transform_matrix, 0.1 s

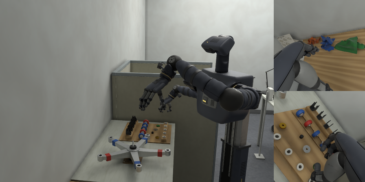R -4 -674 911, 0 0 -100, 98 -21 0, 19, tips 17 23 106, 17 71 108, 6 43 74, -10 40 66, -22 39 60. L 546 95 1280, 0 0 -100, -100 0 0, 96, tips 15 12 123, 21 -106 124, 4 -106 125, -13 -107 122, -28 -104 102. Base. Camera 1134 1150 1672, -42 -87 -26, -90 43 0
right matrix: 0.207 0.978 0.003 -0.004 0.978 -0.207 -0.003 -0.674 -0.002 0.004 -1.000 0.911; gripper: 0.019; thumb: 0.017 0.023 0.106; index: 0.017 0.071 0.108; middle: 0.006 0.043 0.074; ring: -0.010 0.040 0.066; little: -0.022 0.039 0.060
left matrix: 0.000 -1.000 0.000 0.546 -1.000 0.000 0.000 0.095 0.000 0.000 -1.000 1.280; gripper: 0.096; thumb: 0.015 0.012 0.123; index: 0.021 -0.106 0.124; middle: 0.004 -0.106 0.125; ring: -0.013 -0.107 0.122; little: -0.028 -0.104 0.102
base: 0.000 0.000 0.000

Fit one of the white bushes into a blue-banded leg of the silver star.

right matrix: 0.207 0.978 0.003 -0.005 0.978 -0.207 -0.002 -0.674 -0.001 0.003 -1.000 0.902; little: -0.021 0.039 0.060
